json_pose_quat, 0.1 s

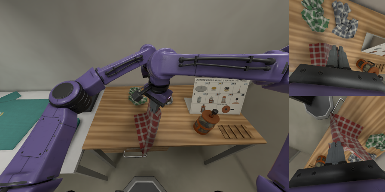R 388 -43 1206, 1 3 -100, 68 73 3, 2. L 635 -47 1178, 33 -16 -93, 4 -98 18, 6. Base. Head 0 45. Camera 132 0 1544, 71 0 -71, 0 -100 0
{"right": {"position": [0.388, -0.043, 1.206], "rotation": [0.002, 0.366, 0.930, 0.016], "gripper": 0.002}, "left": {"position": [0.635, -0.047, 1.178], "rotation": [0.085, 0.982, 0.035, 0.165], "gripper": 0.006}, "base": [0.000, 0.000, 0.000], "head": [0.001, 0.787]}

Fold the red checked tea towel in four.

{"right": {"position": [0.390, -0.066, 1.185], "rotation": [0.020, 0.366, 0.930, 0.018], "gripper": 0.001}, "left": {"position": [0.636, -0.069, 1.157], "rotation": [0.103, 0.977, 0.036, 0.181], "gripper": 0.000}, "head": [0.003, 0.786]}
